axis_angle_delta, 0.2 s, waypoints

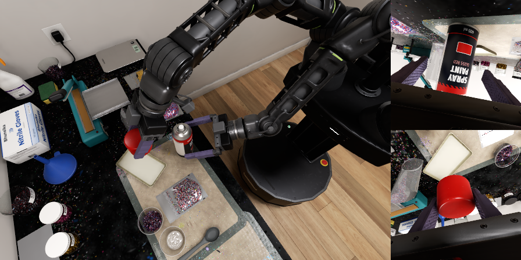R 784 -190 207, 49 -7 -87, 15 99 0, 65. L 632 -176 87, 81 -45 -37, 48 87 0, 110. Camera 751 80 672, -24 -42 -88, -86 51 -1

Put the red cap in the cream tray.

right position: 1.2 0.0 -1.6; rotation: -0.06 0.00 -1.00 8.5; gripper: 5.5
left position: -2.6 1.4 2.1
